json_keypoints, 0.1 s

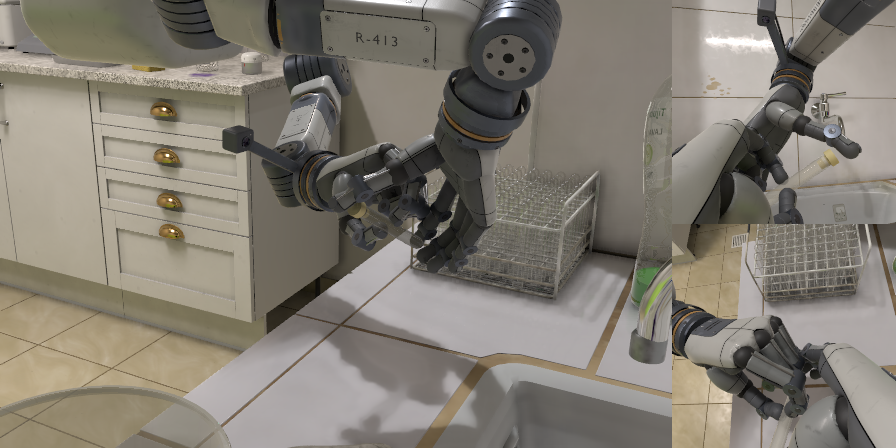R 428 -194 127, -70 -23 -68, 23 83 -51, 96, tips 15 -20 119, 21 114 119, 4 114 120, -12 115 117, -28 111 98. L 442 -196 124, 61 -67 -43, -67 -15 -72, 1, tips 19 -35 107, 19 -55 108, 7 -45 62, -10 -44 56, -22 -42 51. Camera 699 -798 358, -44 84 -33, 88 47 1
{"right": {"points": [511.5, -166.6, 209.0, 414.5, -241.8, 157.0, 441.3, -145.9, 97.6], "thumb": [14.8, -20.3, 118.7], "index": [20.9, 114.0, 119.5], "middle": [3.6, 114.3, 120.4], "ring": [-12.4, 114.6, 116.9], "little": [-28.2, 110.7, 97.8]}, "left": {"points": [368.9, -115.7, 175.7, 435.2, -197.2, 116.9, 449.0, -194.1, 131.7], "thumb": [19.4, -34.7, 106.8], "index": [18.6, -55.2, 108.2], "middle": [6.5, -45.3, 62.1], "ring": [-9.9, -43.5, 55.8], "little": [-21.9, -42.2, 50.8]}}

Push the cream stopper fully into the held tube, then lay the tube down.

{"right": {"points": [511.7, -167.2, 208.9, 414.7, -242.3, 156.9, 441.5, -146.4, 97.5], "thumb": [14.8, -11.3, 123.2], "index": [20.9, 105.0, 124.5], "middle": [3.6, 106.3, 124.9], "ring": [-12.4, 106.6, 120.9], "little": [-28.2, 101.7, 103.8]}, "left": {"points": [368.9, -115.7, 175.7, 435.4, -197.1, 117.0, 448.9, -194.1, 131.5], "thumb": [19.1, -41.9, 103.2], "index": [20.1, -47.3, 102.9], "middle": [6.5, -45.3, 62.0], "ring": [-10.1, -42.8, 55.4], "little": [-21.7, -41.4, 51.4]}}
